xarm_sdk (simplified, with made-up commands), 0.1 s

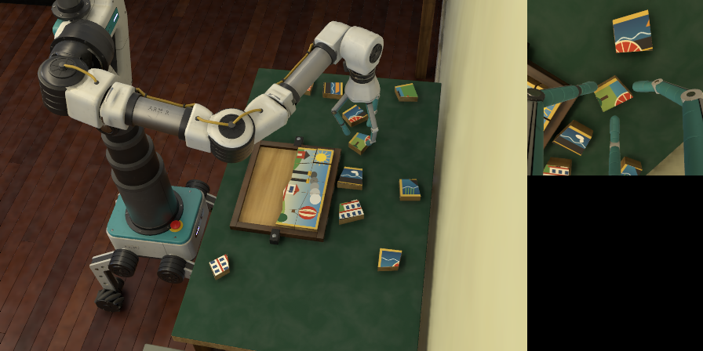R 682 25 46, 1 0 -100, 100 6 1, 60, tips 0 -36 199, 31 18 199, -32 18 200. Base. Camera 777 -1129 1354, -20 59 -78, 98 19 -10
arm.set_servo_cartesian([681.8, 25.2, 46.3, 179.5, 0.1, 93.2])
arm.set_gripper_position(290)
arm.move_thumb(0.0, -36.2, 199.5)
arm.move_index(31.4, 17.7, 199.5)
arm.move_middle(-31.6, 17.7, 199.6)
base.move(0.0, 0.0, 0.0)

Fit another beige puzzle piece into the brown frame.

arm.set_servo_cartesian([681.9, 25.4, 45.4, 179.8, 0.1, 93.0])
arm.set_gripper_position(291)
arm.move_index(31.8, 17.8, 199.5)
arm.move_middle(-32.0, 17.8, 199.7)
base.move(0.0, 0.1, 0.0)
